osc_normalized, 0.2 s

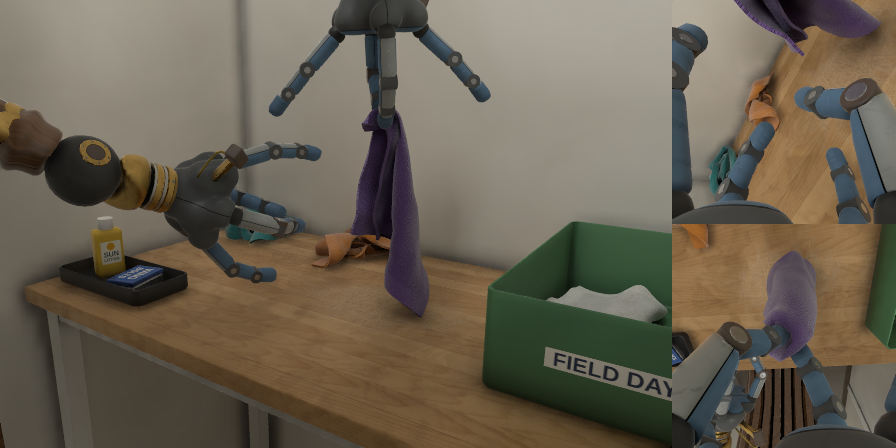R 545 -116 296, 10 0 -99, -80 -60 -8, 4, tips 0 -7 178, 146 0 157, 2 16 180, -146 0 158. L 465 0 145, 87 -37 -33, -43 -89 -14, 36, tips 0 28 179, 101 0 183, 0 -28 179, -89 0 183. Base. Camera -181 -481 339, 83 50 -25, 52 -86 0

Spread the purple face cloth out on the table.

[0.008, 0.020, 0.005, 0.006, -0.011, -0.062, 1.00, 0.000, 0.000, 0.000, 0.000, 0.000, 0.000, 0.000, 0.000, 0.000, 0.000, 0.000, 0.000, 0.021, -0.173, 0.010, -0.139, 0.004, 0.042, 0.63, 0.000, 0.000, 0.000, 0.000, 0.000, 0.000, 0.000, 0.000, 0.000, 0.007, 0.000, 0.000, 0.000, 0.000, 0.000]
